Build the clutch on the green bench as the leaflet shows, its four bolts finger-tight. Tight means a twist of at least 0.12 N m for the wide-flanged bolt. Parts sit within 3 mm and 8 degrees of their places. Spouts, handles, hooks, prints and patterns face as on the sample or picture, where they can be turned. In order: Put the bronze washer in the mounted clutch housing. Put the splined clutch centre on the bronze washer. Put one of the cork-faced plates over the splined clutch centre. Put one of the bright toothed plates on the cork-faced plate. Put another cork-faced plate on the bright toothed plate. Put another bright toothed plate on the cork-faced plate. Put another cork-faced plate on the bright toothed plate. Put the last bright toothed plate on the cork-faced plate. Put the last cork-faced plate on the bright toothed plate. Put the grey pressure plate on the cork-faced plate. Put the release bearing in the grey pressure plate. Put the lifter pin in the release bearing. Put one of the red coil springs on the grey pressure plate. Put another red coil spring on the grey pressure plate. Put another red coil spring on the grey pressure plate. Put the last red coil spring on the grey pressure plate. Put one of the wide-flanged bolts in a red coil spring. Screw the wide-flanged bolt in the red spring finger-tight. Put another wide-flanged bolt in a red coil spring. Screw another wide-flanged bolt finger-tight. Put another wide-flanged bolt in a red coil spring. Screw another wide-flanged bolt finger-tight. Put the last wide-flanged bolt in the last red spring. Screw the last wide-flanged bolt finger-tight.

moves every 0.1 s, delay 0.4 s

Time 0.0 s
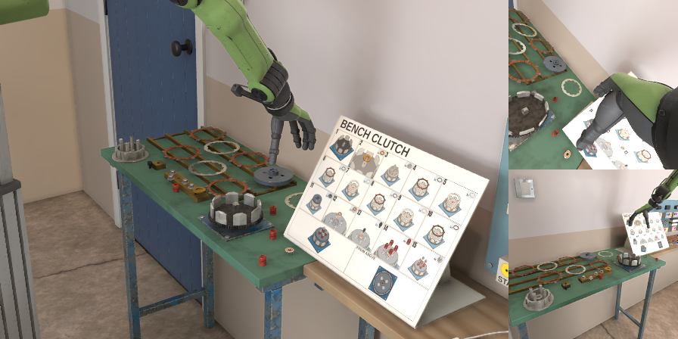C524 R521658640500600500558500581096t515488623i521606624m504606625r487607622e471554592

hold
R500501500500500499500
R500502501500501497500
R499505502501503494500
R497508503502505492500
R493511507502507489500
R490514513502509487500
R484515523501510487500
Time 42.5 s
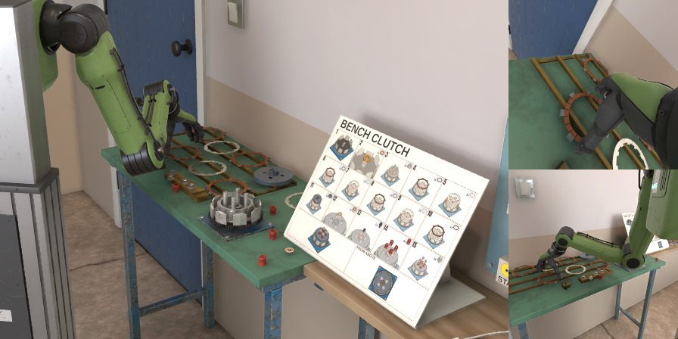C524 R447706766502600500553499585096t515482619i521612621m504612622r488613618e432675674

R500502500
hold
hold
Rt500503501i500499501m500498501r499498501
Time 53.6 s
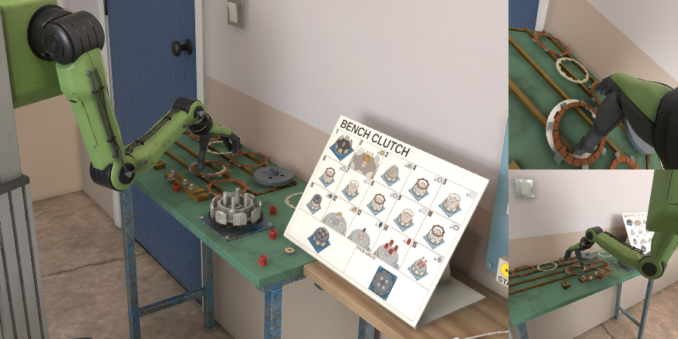C524 R476704740507599509563488577096t515482620i521612621m504612622r487613618e417678658

hold
R497502497499500500500
R493505494497499501500
R489511490495498503500
R487515488494498504500
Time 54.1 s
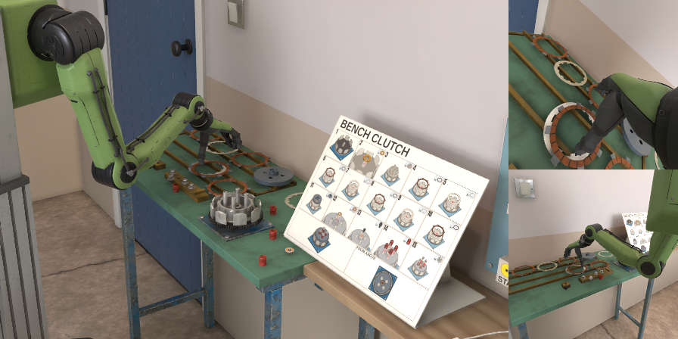C524 R476701740507599509563488577096t515482620i521612621m504612622r487613618e418678659

R490516492495498503500
R496514497497499502500
R500512500
R500510500
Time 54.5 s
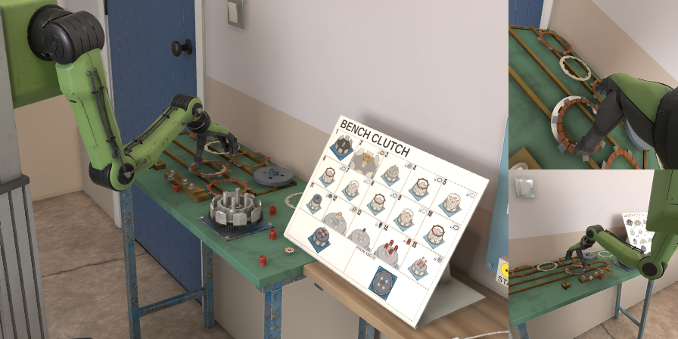C524 R473704737505600504562494578096t515482620i521612621m504612622r487613618e417678658

R500505500
hold
R500500500
hold
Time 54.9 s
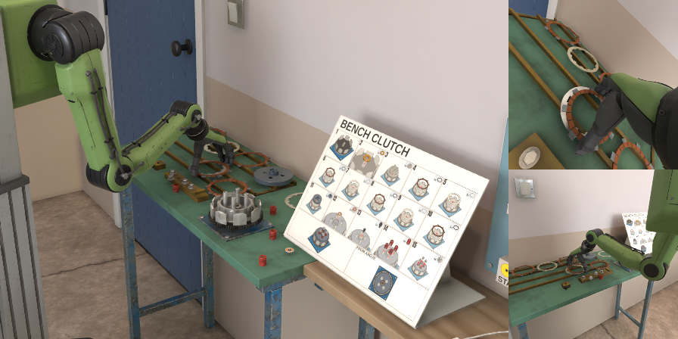C524 R471710735502600500561498579096t515482620i521612621m504612622r487613618e415679657

Rt500504502i500499501m500499501r500498501
Ri501497501m500497501r499497501
Rt501504502
Rt501504502i501497501m500497501r499497501
Rt501505502i500497501m500497501r499497501
hold
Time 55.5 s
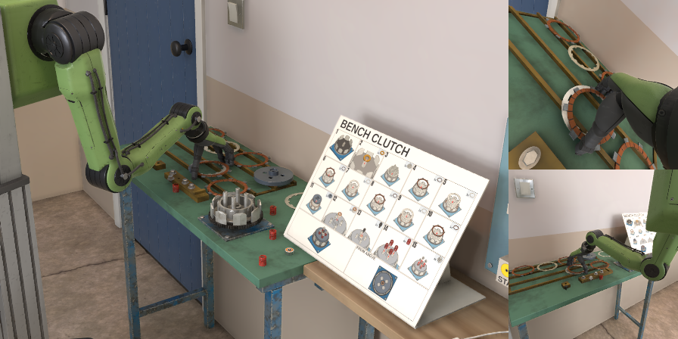C524 R471711735502600501561498579096t515482620i521612621m504612622r488612618e415679657

Rm500497500
Rt499503501
Rm500497501
Rr501499500
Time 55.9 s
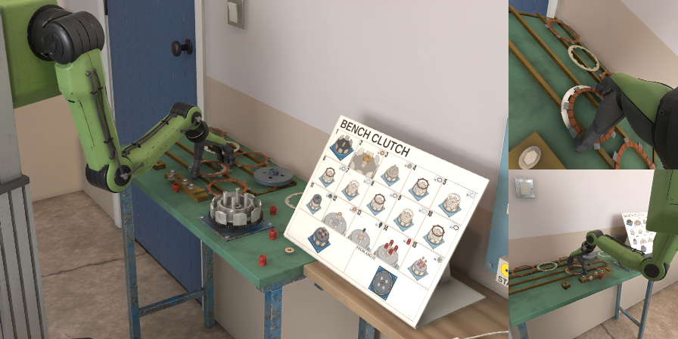C524 R471711735502600500561498579096t516485622i522608622m504608624r486611619e415679657

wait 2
R500498500
R500496500
R500492500
R500490500
R500490500
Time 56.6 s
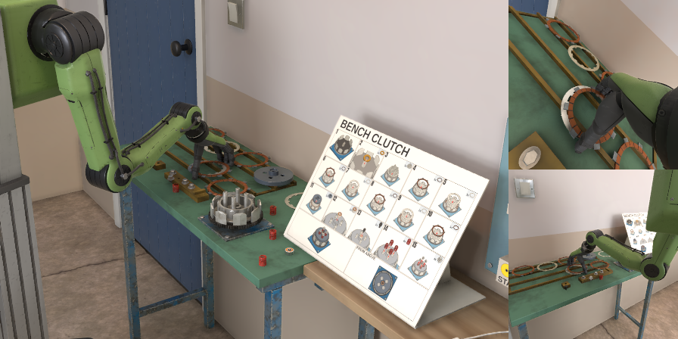C524 R471711735502600500561498579096t516484622i522608622m504605624r486611619e415679657

R500492500
R500495500
hold
hold
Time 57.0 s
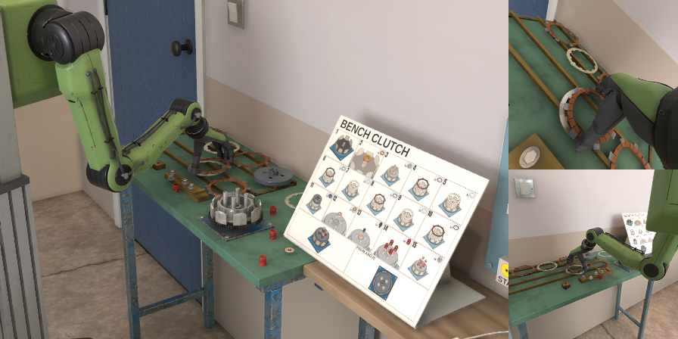C524 R471708735502600501561498579096t516484622i522608622m504605624r486611619e415679657

hold
R500497500
R500494500
R500490500
R500487500
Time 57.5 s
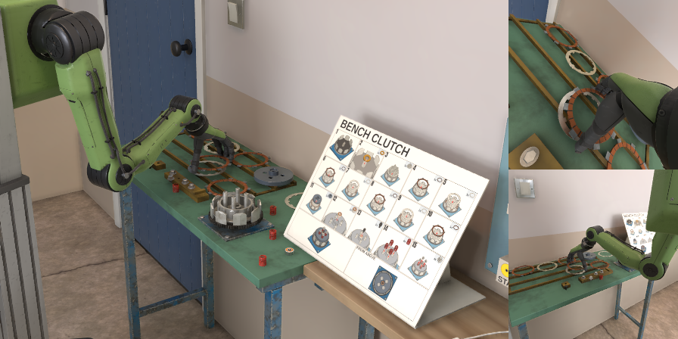C524 R471706735502600501561498579096t516484622i522608622m504605624r486611619e416678657

R501480497500502500500
R502474493500504501500
R504472483500508501500
R507473475500511501500
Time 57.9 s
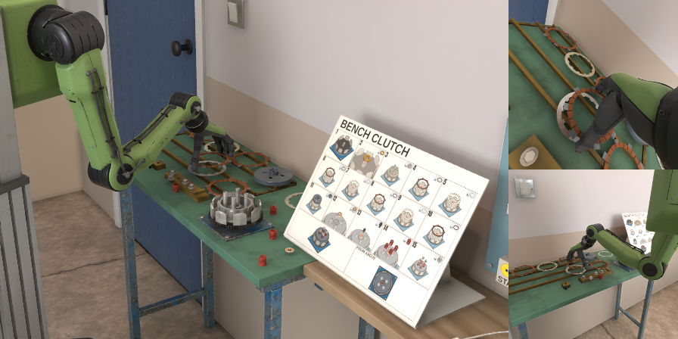C524 R471703735502600501561498579096t516484622i522608622m504605624r486611619e416678658

R508482471500512501500
R507492473500512501500
R505498480500509501500
R504499488500505500500
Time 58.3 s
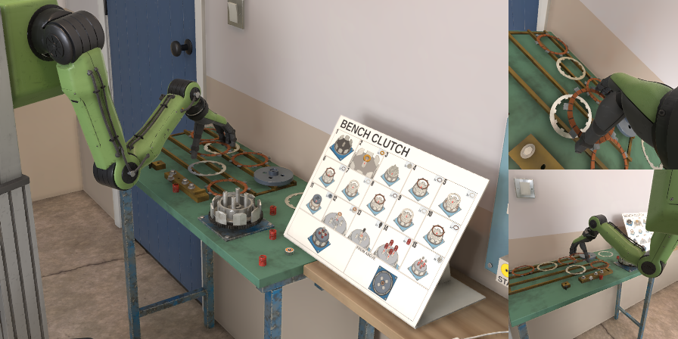C524 R472692730501600501568499574096t516484622i522608622m504605624r486611619e419678658

R502500494
R501500498500501500500
hold
R500500500
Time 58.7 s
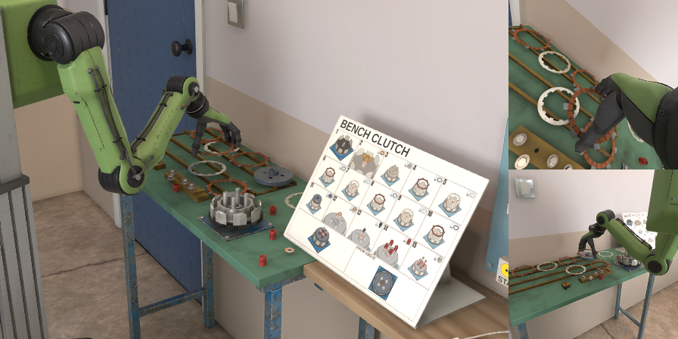C524 R475689720500600501578499563096t516484622i522608622m504605624r486611619e424678650

B500500499
B500500492
B500500479
B500500463
R500500499 B500500449
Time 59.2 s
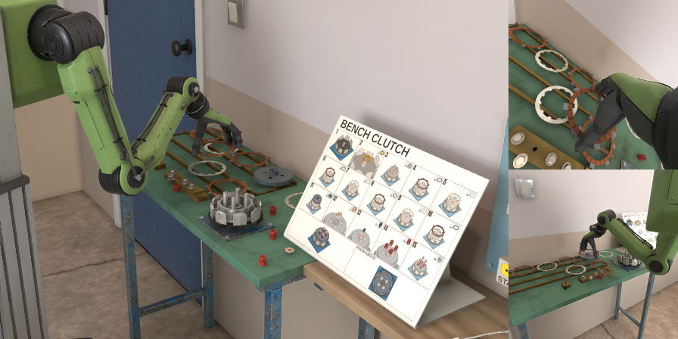C524 R475689719500600501579499562096t516484622i522608622m504605624r486611619e425678648

B500500438
R500499499 B500500431
R500499499 B500500427
B500500426
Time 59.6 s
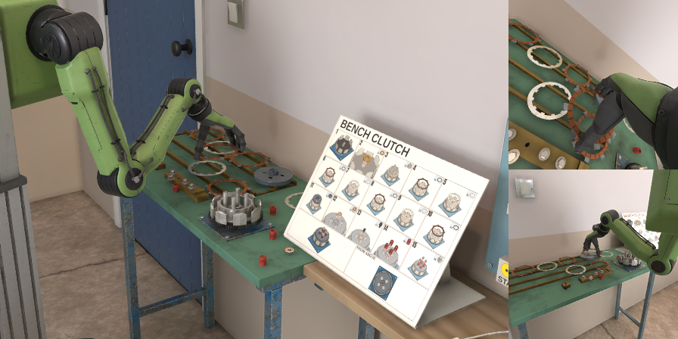C524 R478689713500600501582499557096t516484622i522608622m504605624r486611619e424678644

R500500500500500500500 B500500428
R500500500 B500500434
B500500443
B500500455
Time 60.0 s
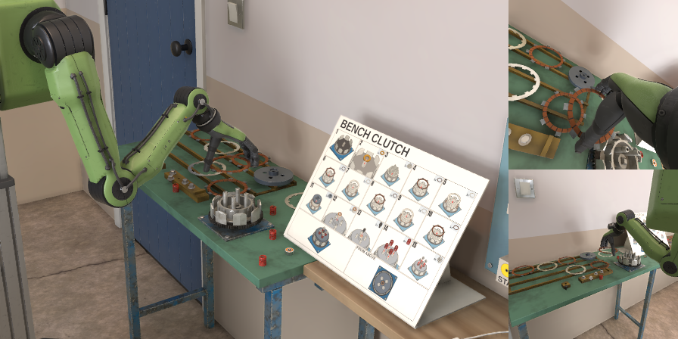C524 R487689688501600501592499540096t516484622i522608622m504605624r486611619e420678632

B500500470
R500500501 B500500485
R500500502
hold
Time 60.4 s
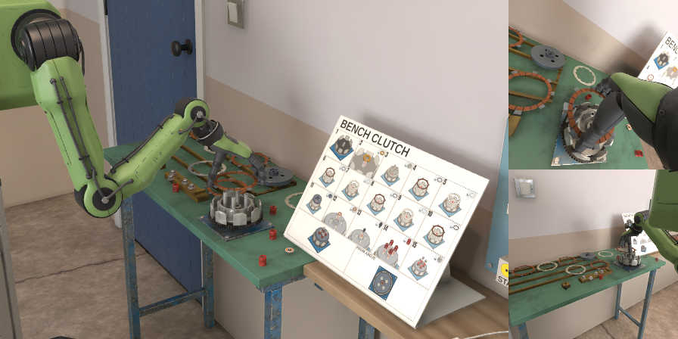C524 R491689663501600501598499522096t516484622i522608622m504605624r486611619e414678620

hold
hold
R500504503500499501500
R501508506500498501500
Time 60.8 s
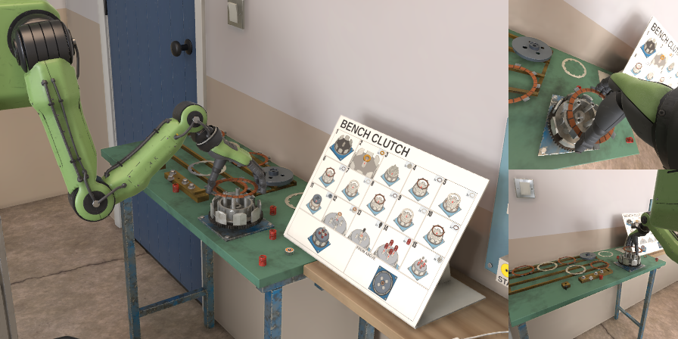C524 R491689655501600501599499516096t516484622i522608622m504605624r486611619e412678618

R501511506500498501500
R500512504
R500512502
R500510500500500500500
